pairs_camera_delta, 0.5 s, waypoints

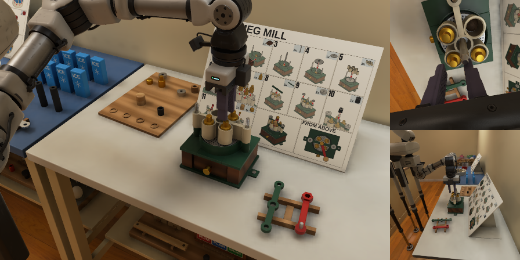R 68 -43 841, 1 80 60, 48 -53 70, 26. Base. Camera 645, -1 -80 -60

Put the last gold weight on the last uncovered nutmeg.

position x=-34 y=-67 z=+46 rotation rx=+0.1 ry=+0.0 rz=+0.0 | base forward=+0 left=+0 turn_left=+0.0
